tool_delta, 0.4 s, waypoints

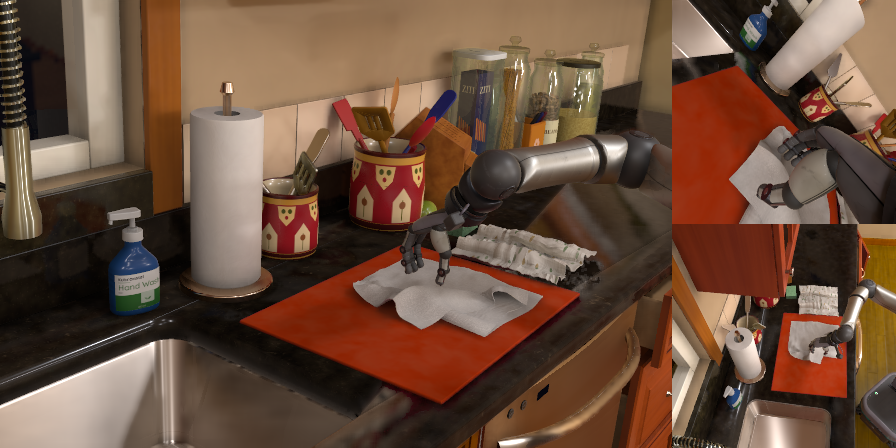R 160 480 1189, 0 100 0, -70 0 71, 44, tips 12 11 105, 18 67 105, 3 68 105, -10 68 102. Camera 1487, 2 33 95, 100 -5 0

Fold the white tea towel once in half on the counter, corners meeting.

R502503568500499497501t500500500i500501500m500500500r500500500
